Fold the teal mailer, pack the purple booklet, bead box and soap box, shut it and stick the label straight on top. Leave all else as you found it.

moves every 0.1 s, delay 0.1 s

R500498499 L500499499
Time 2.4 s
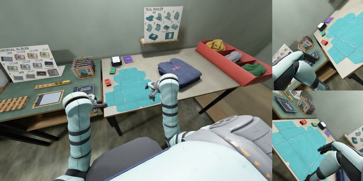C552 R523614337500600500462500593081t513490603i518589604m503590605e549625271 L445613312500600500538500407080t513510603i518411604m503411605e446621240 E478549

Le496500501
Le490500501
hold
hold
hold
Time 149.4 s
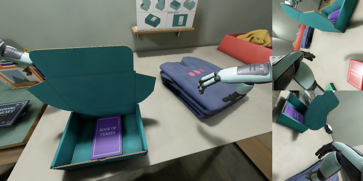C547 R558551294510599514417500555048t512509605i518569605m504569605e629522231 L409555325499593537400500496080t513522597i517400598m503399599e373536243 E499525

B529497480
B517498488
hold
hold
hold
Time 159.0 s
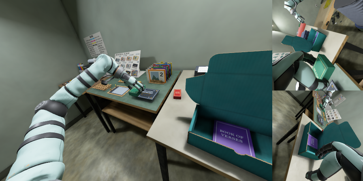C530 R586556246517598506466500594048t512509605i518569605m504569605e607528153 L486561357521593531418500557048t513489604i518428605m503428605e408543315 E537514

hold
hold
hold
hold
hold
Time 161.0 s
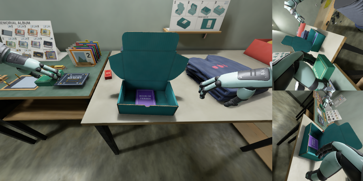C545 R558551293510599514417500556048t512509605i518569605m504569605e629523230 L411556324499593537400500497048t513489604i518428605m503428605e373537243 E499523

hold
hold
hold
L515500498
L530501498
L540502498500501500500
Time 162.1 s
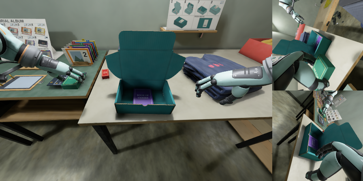C545 R556551295509599514416500554048t512509605i518569605m504569605e629523233 L437559322498593537400499496048t513489604i518428605m503428605e376540250 E498524

L549504498500501500500
L549503498
L549503497501501499500e524502528
L549503497501502499500
L549503497
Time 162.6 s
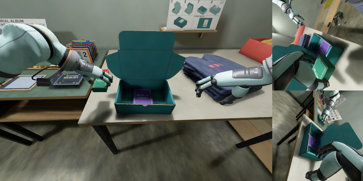C545 R556551295509599514416500554048t512509605i518569605m504569605e629522233 L464561321499593537400499498048t513489604i518428605m503428605e387542265 E498524

L549503498
L549503498
L548503498501501499500
L542503498
L533502498500501500500
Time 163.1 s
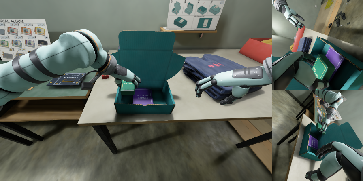C545 R556551295509599514416500554048t512509605i518569605m504569605e629522233 L494564321500593537400500500048t513489604i518428605m503428605e404543279 E498524

L518500498
hold
L499498499
hold
hold
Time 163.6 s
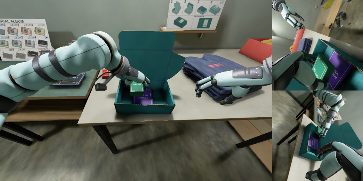C545 R556551295509599514416500554048t512509605i518569605m504569605e629522233 L501565320500593537400499501048t513489604i518428605m503428605e412543283 E498524

hold
hold
L498498499
hold
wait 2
L498506509500501500500
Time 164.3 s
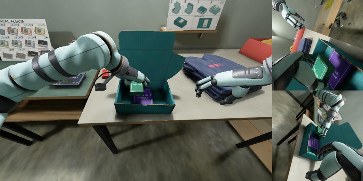C545 R556551295509599514416500554048t512509605i518569605m504569605e629522233 L501565321500593537400500501048t513489604i518428605m503428605e411543283 E498524

L497514517500502500500
L497522514
L498526506
L499526501
L499524499t503469491i498519497m501514497
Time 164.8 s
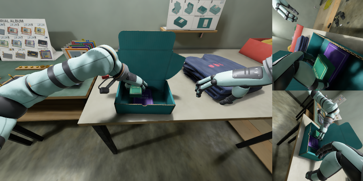C545 R556551295509599514416500554048t512509605i518569605m504569605e629522233 L500576326500593537400499502048t513489604i518428605m503428605e412549283 E498524

L499521499
L500516499
L500508498
hold
L499498499
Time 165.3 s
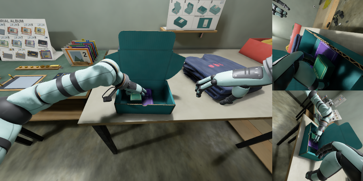C545 R556551295509599514416500554048t512509605i518569605m504569605e629522233 L500585326500593537400499502048t515489604i516428605m503429605e412556282 E498524

hold
Lt500476495i500514499m501510498
Lt500492499i500505500m500503500
Lt500501500i500499500m500499500
Lt500501500i500499500m500499500
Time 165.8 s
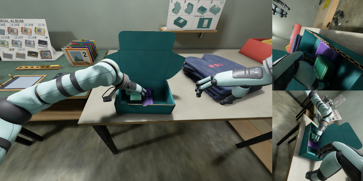C545 R556551295509599514416500554048t512509605i518569605m504569605e629522233 L500585327500593537400499502050t514490604i516428605m503428605e412556282 E498524

Lt500501500i500498500m500498500
Lt500501500i500498500m500498500
Lt500505500i500494500m500494500
Lt499510500i500492500m500492500
Lt499508500i501495500m500495500
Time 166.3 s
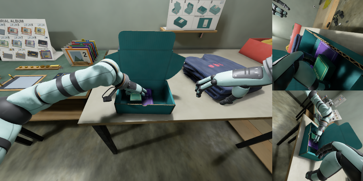C545 R556551295509599514416500554048t512509605i518569605m504569605e629522233 L500585327500593537400499502059t514494604i516423605m503423605e412556282 E498524

Lt499504500i501499500m500499500
Lt499500500i501503500m500502500
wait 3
L499496498
L499484496
L499471494
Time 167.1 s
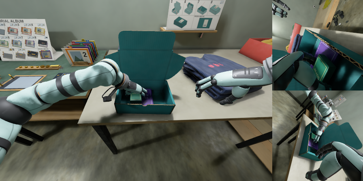C545 R556551295509599514416500554048t512509605i518569605m504569605e629522233 L500585326500593537400499502066t513500605i517422605m503421605e411556282 E498524

L497462493
L492459494499498499500
L476467497497494499500
L460479501496490499500
L452486503495488498500
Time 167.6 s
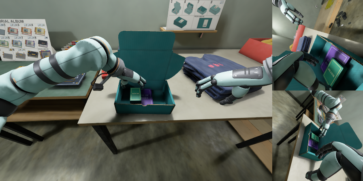C545 R556551295509599514416500554048t512509605i518569605m504569605e629522233 L494567324500593536400500498066t513500605i517422605m503421605e407545281 E498524

L450488504494487499500
L451490504494487499500
L452490504495487499500
L452490504495487499500
L451489504494487499500
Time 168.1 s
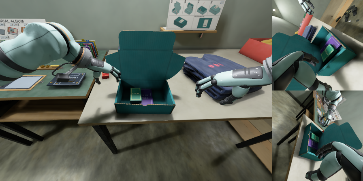C545 R556551295509599514416500554048t512509605i518569605m504569605e629522233 L468561326495596526403502474066t513500605i517422605m503421605e391540269 E498524

L451489504494487499500
L452490504495488499500
L458491504495489499500
L467492503496491500500
L482495501498495500500
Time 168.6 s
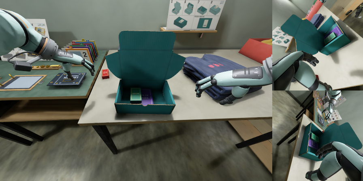C545 R556551295509599514416500554048t512509605i518569605m504569605e629523233 L442556328494599514412501452066t513500605i517422605m503421605e382536258 E498524

hold
L500499499
hold
hold
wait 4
B502503496
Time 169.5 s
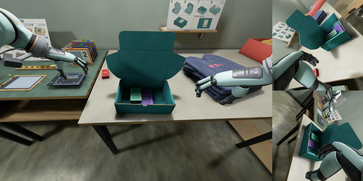C545 R556551295509599514416500554048t512509605i518569605m504569605e629523233 L437556329493599512415500448066t513500605i517422605m503421605e381535256 E498524

B507513485
B514526471
B521537458
B526545450
L498500500500500500500 B527547447
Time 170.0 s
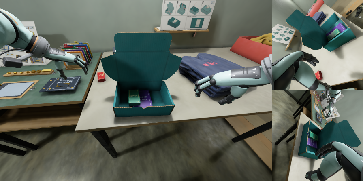C545 R556551295509599515416500554048t512509605i518569605m504569605e628523235 L437556329493599512415500448066t513500605i517422605m503421605e380536257 E498524

B526545449
B522538457
B516528468
B508515483
L504496497
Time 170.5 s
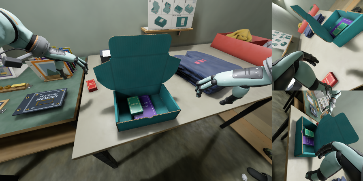C545 R557551294510599514416501554048t512509605i518569605m504569605e630522232 L438556328493599512414500448066t513500605i517422605m503421605e382535255 E498524

hold
hold
hold
L498502502t500501500i500499500
L498510509t500505500i500495500m500496500
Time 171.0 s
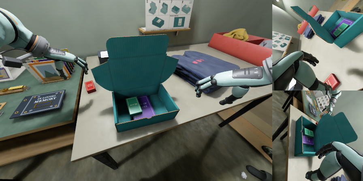C545 R556551295509599514416500554048t512509605i518569605m504569605e629523233 L437555329493599512415500448066t513500605i517422605m503421605e380535256 E498524

L499519517
L499528524m500496500
L499533528
L498531526
L498525521
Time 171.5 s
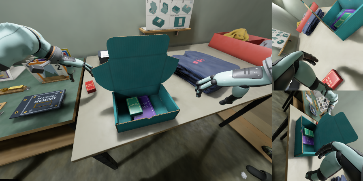C545 R556551295509599514416500554048t512509605i518569605m504569605e629523233 L437568339493599511414500448075t513505604i517417605m503417606e385542262 E498524

R500498498 L499513511
hold
hold
hold
hold
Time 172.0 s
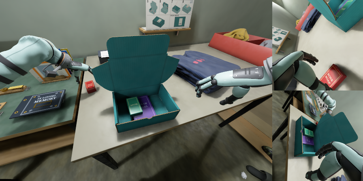C545 R556551295509599514416500554048t512509605i518569605m504569605e629522233 L436575345493599512414500448075t513505604i517417605m503417606e387546266 E498524

hold
hold
L501498499
hold
L500498500
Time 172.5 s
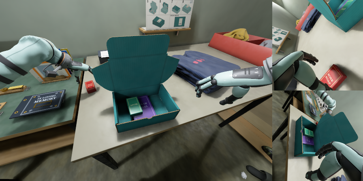C545 R556551295509599514416500554048t512509605i518569605m504569605e629522233 L436575345493599512414500448075t513505604i517417605m503417606e387546266 E498524

hold
hold
L498509498500501500500
L497520497
L497523499500501500500
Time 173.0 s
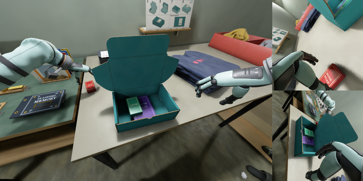C545 R556551295509599514416500554048t512509605i518569605m504569605e629522233 L436578345493599512414500449075t513505604i517417605m503417606e387547266 E498524

L497521501
L497520501
L498517501
L499509501
hold
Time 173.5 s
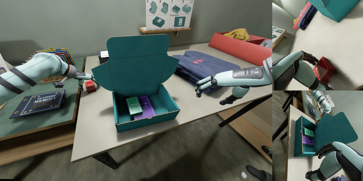C545 R556551295509599514416500554048t512509605i518569605m504569605e629522233 L435590346493599512414500450075t513505604i517417605m503417606e387553265 E498524

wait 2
Lt500494500i500506500m500505500
Lt500489500i500512500m500511500
Lt500488500i500512500m500511500
Lt500489500i500512500m500512500
Lt500489500i500512500m500512500
